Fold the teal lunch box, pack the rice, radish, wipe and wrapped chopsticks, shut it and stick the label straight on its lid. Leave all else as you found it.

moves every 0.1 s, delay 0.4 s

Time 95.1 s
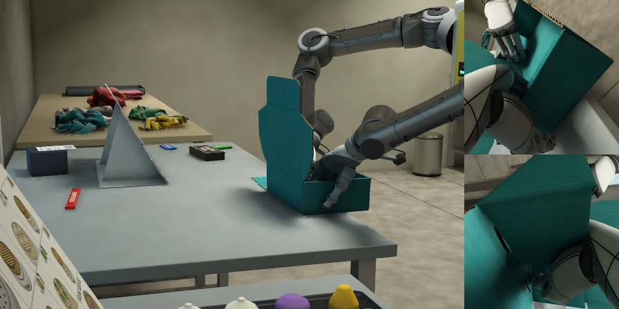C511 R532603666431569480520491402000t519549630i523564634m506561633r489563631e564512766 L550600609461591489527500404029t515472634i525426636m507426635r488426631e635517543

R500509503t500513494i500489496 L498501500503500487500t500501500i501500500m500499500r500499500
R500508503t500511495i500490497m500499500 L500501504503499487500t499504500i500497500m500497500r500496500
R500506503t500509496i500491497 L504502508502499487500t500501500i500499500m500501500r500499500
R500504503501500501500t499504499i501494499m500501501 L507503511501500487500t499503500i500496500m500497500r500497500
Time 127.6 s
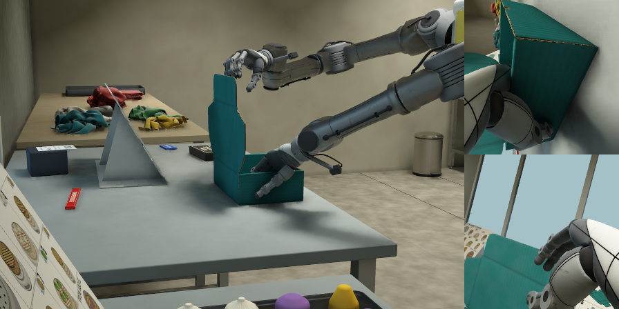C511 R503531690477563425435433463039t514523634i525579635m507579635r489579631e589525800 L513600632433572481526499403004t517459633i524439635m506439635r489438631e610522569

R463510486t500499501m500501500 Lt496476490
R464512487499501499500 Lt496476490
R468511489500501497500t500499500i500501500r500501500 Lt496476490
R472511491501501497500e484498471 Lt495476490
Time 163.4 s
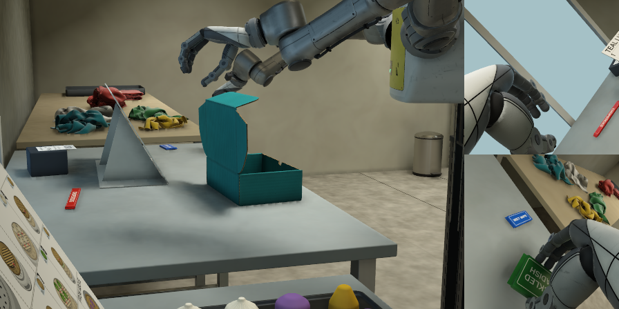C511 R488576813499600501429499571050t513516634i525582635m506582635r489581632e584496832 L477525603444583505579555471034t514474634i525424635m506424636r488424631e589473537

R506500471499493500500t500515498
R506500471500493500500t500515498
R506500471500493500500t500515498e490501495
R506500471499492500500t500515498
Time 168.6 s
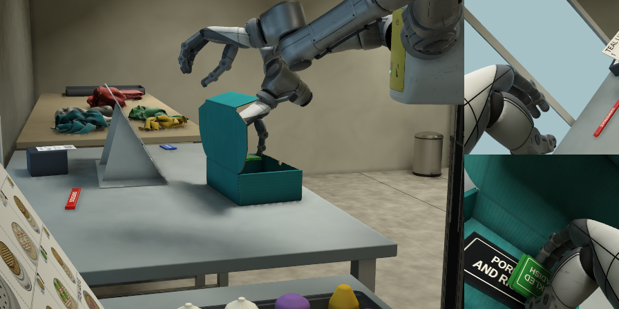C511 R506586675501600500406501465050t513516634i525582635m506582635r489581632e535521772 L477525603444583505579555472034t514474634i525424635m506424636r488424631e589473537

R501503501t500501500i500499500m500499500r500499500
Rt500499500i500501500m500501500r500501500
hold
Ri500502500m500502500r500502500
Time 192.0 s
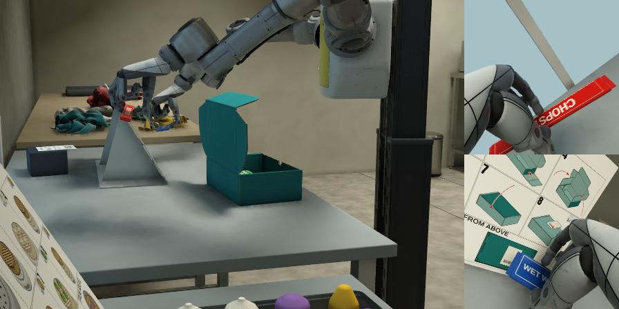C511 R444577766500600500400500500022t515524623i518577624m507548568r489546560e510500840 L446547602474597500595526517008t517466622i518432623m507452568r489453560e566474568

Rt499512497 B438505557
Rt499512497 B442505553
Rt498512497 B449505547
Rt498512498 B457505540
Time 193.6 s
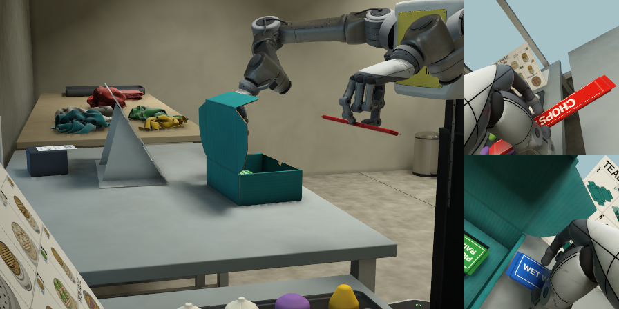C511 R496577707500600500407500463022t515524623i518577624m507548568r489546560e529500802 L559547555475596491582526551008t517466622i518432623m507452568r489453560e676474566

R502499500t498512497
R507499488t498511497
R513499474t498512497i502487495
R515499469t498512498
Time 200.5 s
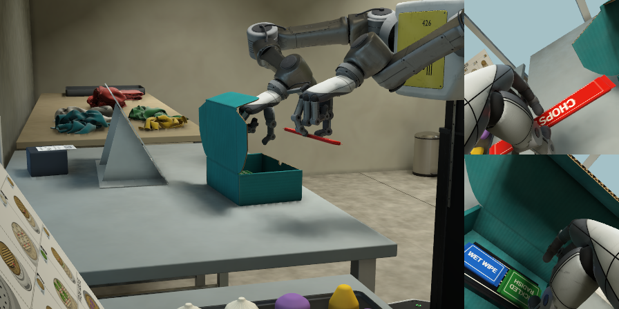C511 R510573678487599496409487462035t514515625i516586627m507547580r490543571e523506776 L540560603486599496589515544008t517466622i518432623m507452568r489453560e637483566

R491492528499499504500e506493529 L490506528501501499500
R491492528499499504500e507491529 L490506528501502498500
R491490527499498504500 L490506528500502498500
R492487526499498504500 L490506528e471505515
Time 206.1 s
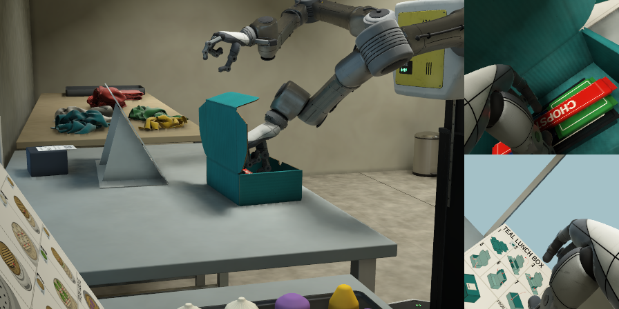C511 R481524752447582479432444452035t514516625i516586627m507547580r490543571e570474848 L509595664500600500594500535019t516474622i517425623m507452573r489456566e582510605

Lm500500501
hold
hold
hold
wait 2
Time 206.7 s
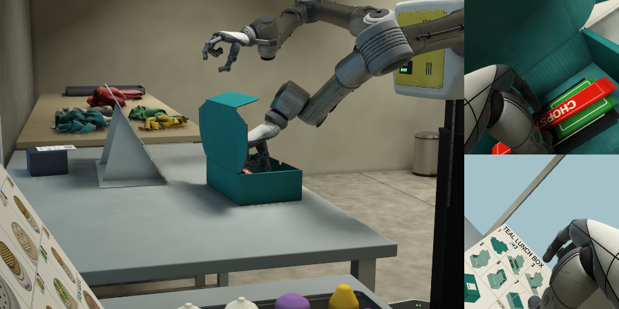C511 R481524752447582479432444452035t514516625i516586627m507547580r490543571e570474848 L509595664500600500594500535019t516474622i517425623m507453580r489457571e582510605

L501493500
L503485500
L507477501
L512472503
L514472505e501482496
L514476504500500500500e500482498
L509486503
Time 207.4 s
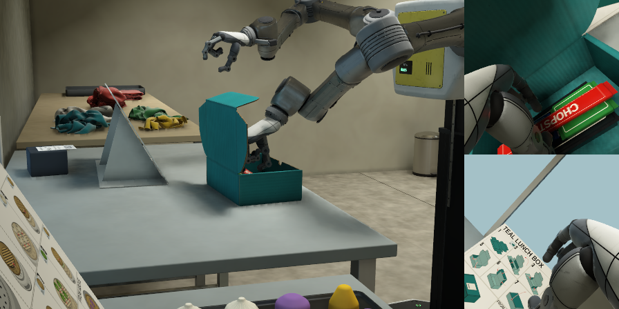C511 R481524752447582479432444452035t514515625i516586627m507547580r490543571e570474848 L510590664500600500594500535019t516474622i517425623m507453580r489457571e583507604

L504495501
hold
hold
Li500499501
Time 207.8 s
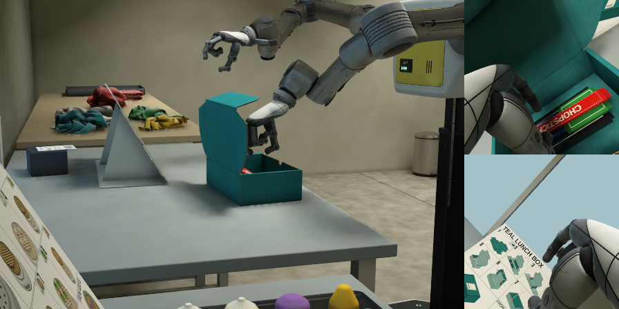C511 R482524753447582479432444452035t514515625i516586627m507547580r490543571e570473848 L515580666500600500594501535019t516474622i517425623m507453580r489457571e583500602

Lt499503503i500495505m500500505r500500501
Lt497512510i501484512m499497522r500502514
Lt495525512i502472511m498475544r499489542
Lt495529507i505474506m500443547r499458556
Lt496523501i504483500m501446530r499431542
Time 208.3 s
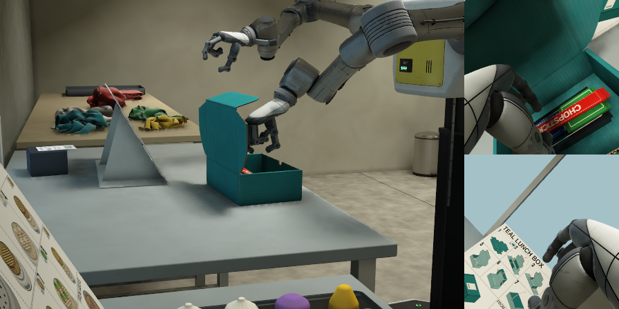C511 R481524752447582479432444452035t514515625i516586627m507547580r490543571e570474848 L515580666500600500594500535019t516474622i517424624m507453580r489457571e583500602

Li505492499m502462510r501450518
Lt499505499m501483500r501475501
Lr501489498
Li501499500
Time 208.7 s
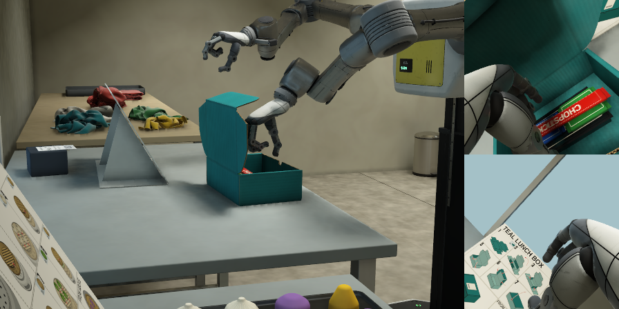C511 R481524752447582479432444452035t514515625i516586627m507547580r490543571e570474848 L515580666500600500594500535082t510502634i521392636m505415632r488433625e583500602

Rt499498502i501504503m499500504r500500501
Rt498491507i503512508m499503522r499498514
Rt496482508i505518508m498526545r498511541
Rt496480505i505517504m499550546r497550557
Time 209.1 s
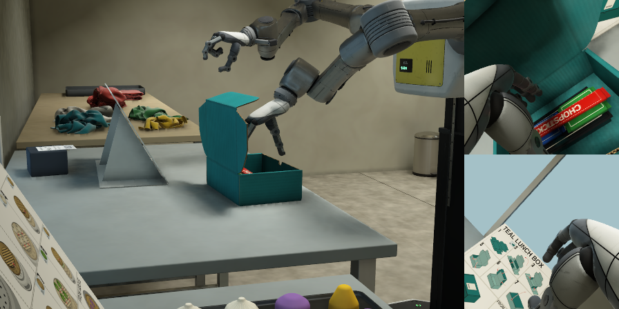C511 R481524752447582479432444452035t514515625i516586627m507547580r490543571e570474848 L515580666500600500594500535104t509510633i524388635m507388635r489390632e583500602

Rt497485501i506509501m501559530r499567543
Ri504505500r501549518
Rt500497499i502504499m501519501r502522500
Rr501511498
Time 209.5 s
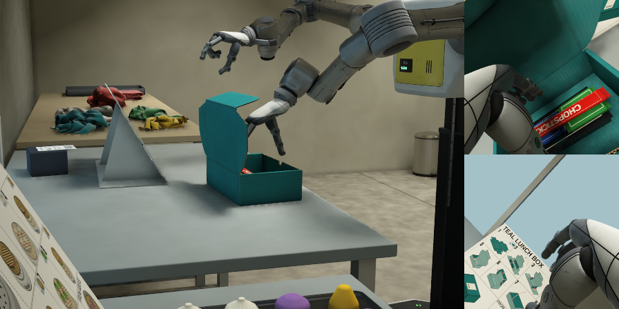C511 R481524752447582479432444452064t511502633i520603636m505560617r488546602e570474848 L515580666500600500594500535104t509510633i525389635m507388635r489387631e583500602

R502499498500499501500t500501500i501500500m500501499r500507498 L502499499500501500500t500499500i501500500m500501500r500501500
R502500495502496502500i500502500 L508499495499505501500i501500500
R502502491504492503500t500503501m500499500r500498500 L514499490497509503500t500497500i500501500m500503500r500501500
R503503486505488504500t500503501i500501500 L519500486496513504500t500497501i499499500m500502501r500502500
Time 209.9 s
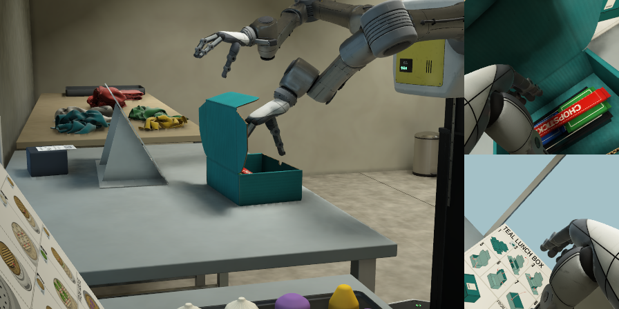C511 R481524752447582479432444452103t509491633i525610635m506611636r489606632e570474848 L515580666500600500594500535104t509510633i525389635m507388635r489387631e583500602

R503504484506485504500t500508502i500498501m500497501r500495500 L523500484495515504500t500492502i499501501m500503501r500504500
R503504484507484504500t500501500i500498500m500498500r500499500 L525500484495516503500t500498500i500498499m500503500r500502500
R503504484507485505500t500503499i500496500m500495500r500496500 L526500484495517503500t500498500i500501500m500504500r500504500e523495477
R503505484507485505500t500501499m500496500r500496500 L525500483495517504500t500501499i500502500m500499500e525493477
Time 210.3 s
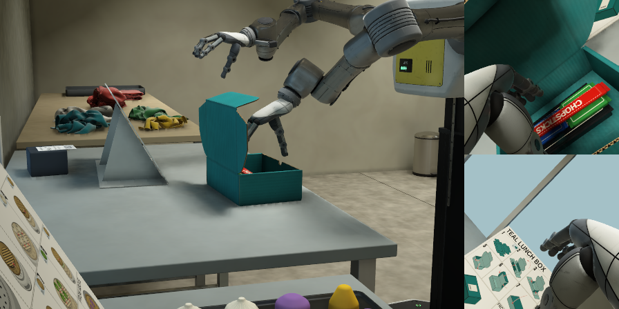C511 R482525750446581478439444444102t509493634i525611635m506611635r488611631e568475847 L519580663497600497597504525100t509507633i525392636m507390635r489388631e588499596

R502504484507484505500t500503500i500501499m500495500r500495500 L525499483495517504500t500497500m500501500r500505500
R502504483507484505500t501503500i500499498m500495500r500496500 L525499483495516504500t500501500i500500499m500501500r500501500
R503505484507484504500t500502500i500505498m501500500r500499500 L524499482495516504500t500498500i500502500m500505500r500503500
R503505484507485504500t500508501i500504499m500499500 L519497482495517503500t501497500i500504500m500505500r500503500
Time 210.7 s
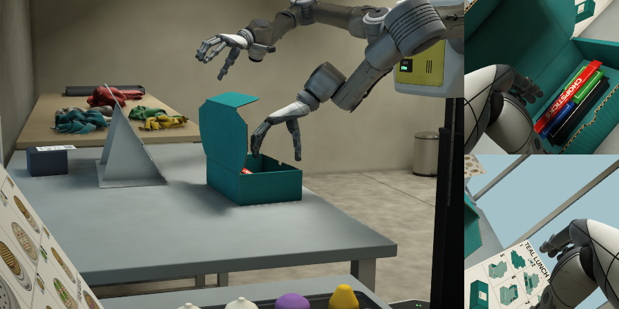C511 R482528743446580474458447426092t510497634i524604637m506607635r488607631e564478845 L529580656489599490599511500095t510504634i524392636m507394635r489393631e598497586

R502504484507485505500t500501500i501505499m500497500r500497500 L512492483495517503500t501497500i500505500m500505500r500505500
R502504484507484505500t501503500i500497500m500495500r500495500 L504487483496517504500t501497500m500504500e522482489
R503504484507484505500i500493499m500495500r500495500 L497483483496517504500t501497500i501503500m500505500r500504500e520479490
R503504484507485505500t500502500i500491500m500495500r500495500 L493480483495517503500i500504500r500503500
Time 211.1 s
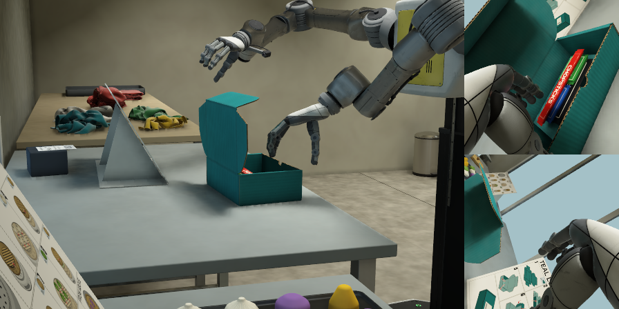C511 R483530735447579470481454413087t510500634i524605636m507603635r489602631e559485843 L539580648480597486595516474091t510502634i524394636m507396635r489396631e611496576

R502504483507485504500t501503500i500491500m500495500r500495500 L491478482495516504500t501497500i500504500m500504500r500504500
R502504483507484504500i500491500m500495500r500495500 L491478482495516504500t501497500i500504500m500503500r500503500
R503505483507484505500t501504500i500497500m500495500r500495500 L490478482495517504500t501497500i500504500m500504500r500504500
R503504484507485505500i500498500m500495500r500495500 L490479483495517504500t501497500i500504500
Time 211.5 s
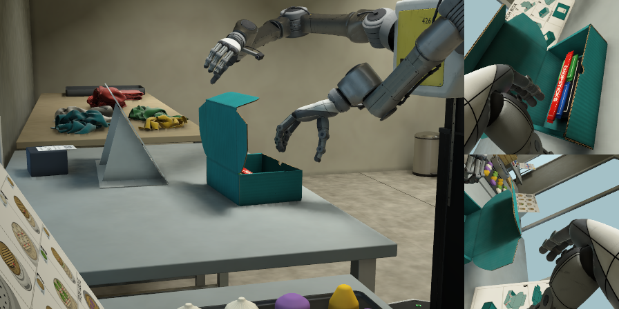C511 R484533728449579466506464407079t511504634i524601636m507598635r489598631e553490838 L539574641470594485584518449080t511498634i525400636m507402635r489401631e620487572

R502504484508485505500t501504500i500497500m500495500r500495500 L491479483495517504500t501497500i500504500m500504500r500504500
R502504484508485505500i500497500m500495500r500496500 L491478483495516504500t501496500i500504500m500503500
R503504484507485504500t501505500i500496500m500495500r500496500 L491479483495516504500t501496500i500504500m500504500r500504500
R503504485507486504500i500496500m500495500r500496500 L491478482495517504500t501496500i500504500m500503500
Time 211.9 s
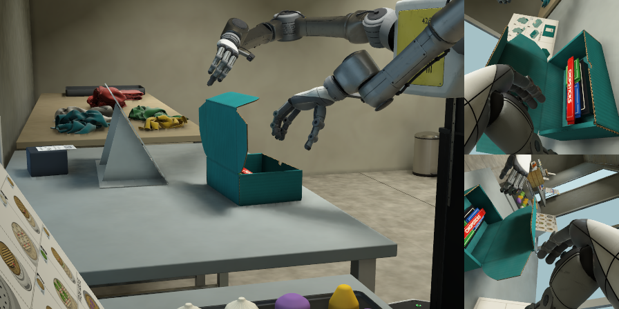C511 R484535721451579462531475408068t512508634i525593636m507592635r489591631e546494831 L534564634461591486567518428072t511494634i525405636m507406635r489406631e627480570

R502504487506487504500t501504500 L491479483495517504500t501496500i500504500m500504500r500504500
R502502490505490503500t501504500i500496500r500498500 L491479483495516504500t501496500i500503500m500503500
R502501493503494502500t501504500i500495500 L490479483495516504500t501496500i500504500m500504500r500504500
R501499497502497501500t500501500i500499500m500499500 L490479484495516504500t501496500
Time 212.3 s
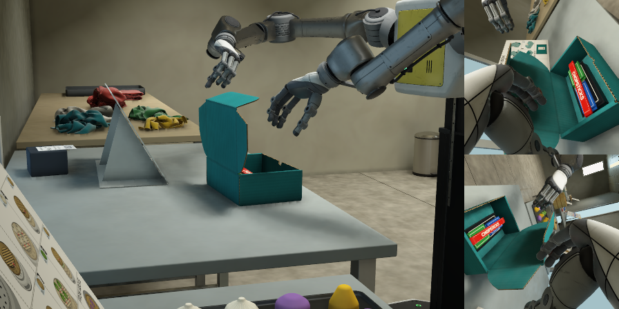C511 R485537714455580460553488416058t512512634i525589636m507585635r489586631e540495823 L529555627452587490545514412063t512490634i525410636m507410635r489410631e631475569

R501499500t500506499i500496499m500498499 L491480484495515504500t500496500r500504500
Rt500501500i500499500m500499500 L492482486496513503500t500491499i500505499m500503499
Rt500502500i500498500 L494485489496511502500t500499500i500502500m500502500
Rt500499500i500501500m500501500 L497492494498506501500t500497500i500502500m500502500
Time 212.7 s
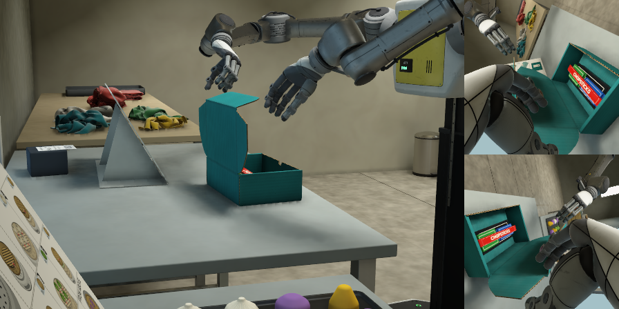C511 R485539710457580459564496423050t513517634i525584636m507583635r489583631e536495818 L525546619445583497520509402054t513485634i525415636m507415636r489414631e631473570

Rm500501500 L500497499t500502500i500499500m500500501
L501499501500500500500t500501500
Li500499500
Lm500500499
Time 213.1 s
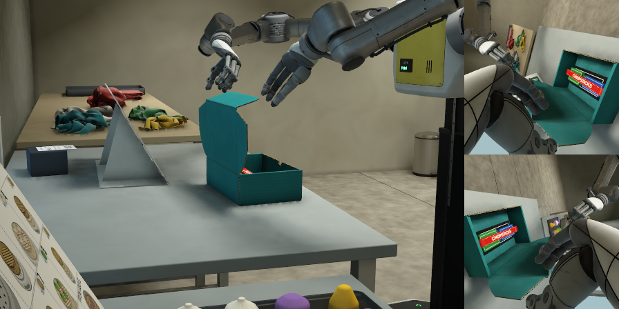C511 R485539710457581460564496423046t513519634i524582636m507582635r489583631e536495818 L521539614441580503501504400045t514480634i525418635m506418635r489417631e629472571

hold
hold
R501500501 L501500501
hold
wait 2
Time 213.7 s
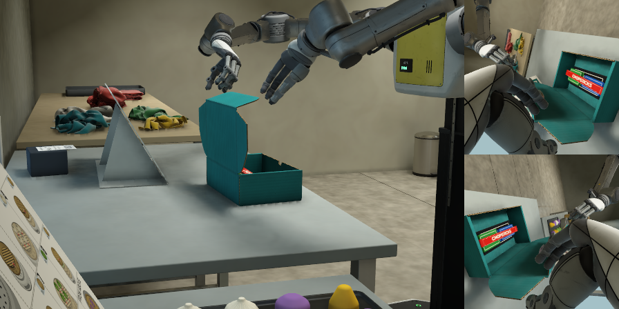C511 R485539710457581460564496423047t513519634i525583635m507582635r489583631e536495818 L521539614441581503501504400047t513481634i525417635m506418635r489417631e628472571

R501499500 L502499500
Re499491497
Re499482498
Re499480497
Re499480496
Re498480493
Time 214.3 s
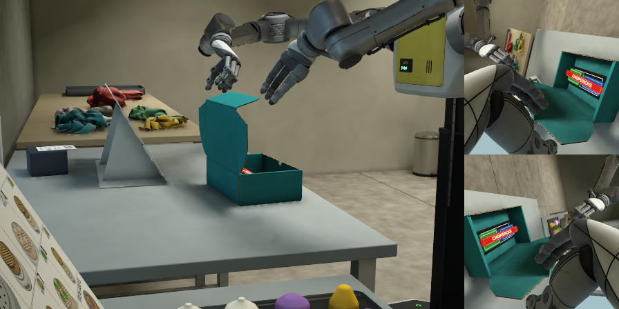C511 R485539710457581460564496423047t513519634i525583635m507582635r489583631e536495818 L521539614441581503501504400047t513481634i525417635m506418635r489417631e628472571

Re499485495
hold
hold
R500500501500499500500 L500500500500501500500
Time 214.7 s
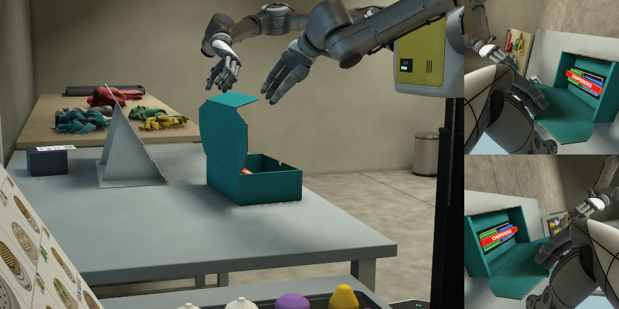C511 R485539710457581460564496423047t513519634i525583635m507582635r489583631e537483817 L521539614441581503501504400047t513481634i525417635m506418635r489417631e629472571

R497504500499494500500 L497504499500506500500
R493509498498488499500 L494509498501512501500t500501500r500499500
R490514498498484499500 L490513496502516501500
R488516497499482499500m500501500 L488515495502518500500m500499500
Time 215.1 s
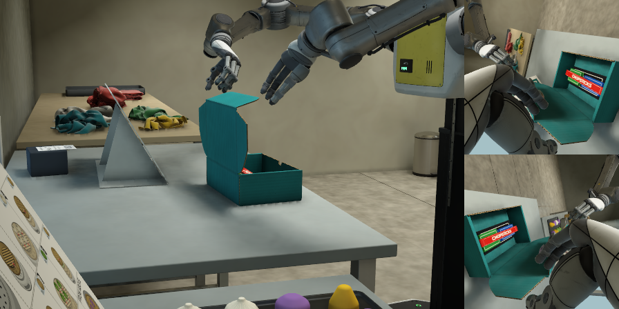C511 R485539710457581460564496423047t513519634i525583635m507582635r489583631e537482816 L521539614441581503500504400047t513481634i525417635m506418635r489417631e628472571

R488515497499481499500 L488515496502519500500
R488515498498482499500t500499500r500501500 L488515496502518500500i500499500
R489515498498482499500 L488515496502518500500
R489516496499482499500 L488515497501518500500
